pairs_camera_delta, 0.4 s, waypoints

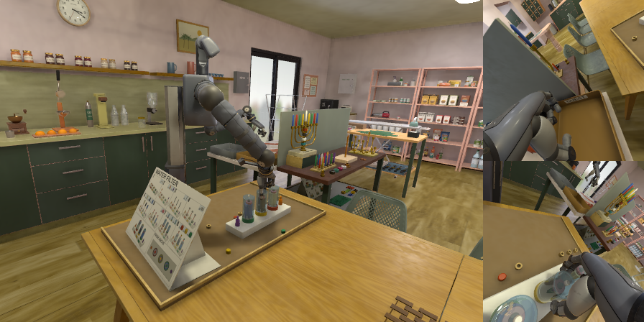R 93 149 1172, -3 96 26, 16 -25 95, 57, tips 14 11 124, 24 83 125, 6 83 125, -9 40 62, -22 40 57. L 125 -175 1932, -4 96 26, -92 -13 36, 28, tips 16 -17 107, 16 -77 108, 6 -44 74, -10 -40 66, -21 -39 59. Base. Camera 1361, 3 -96 -27

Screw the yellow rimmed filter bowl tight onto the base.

R: position x=+0 y=-1 z=+0 rotation rx=+0.4 ry=-11.4 rz=-3.1 grip=+1 thumb thumb_x=+1 thumb_y=+0 thumb_z=+0 index index_x=+0 index_y=-1 index_z=+0 middle middle_x=+0 middle_y=-1 middle_z=+0 ring ring_x=-1 ring_y=+0 ring_z=+2 little little_x=+0 little_y=+0 little_z=+2 | L: position x=+0 y=+0 z=+0 grip=-1 thumb thumb_x=+0 thumb_y=+0 thumb_z=+0 index index_x=+0 index_y=+1 index_z=+0 middle middle_x=+0 middle_y=+0 middle_z=+0 ring ring_x=+0 ring_y=+0 ring_z=-1 little little_x=+0 little_y=+0 little_z=+0 | base forward=+0 left=+0 turn_left=+0.0
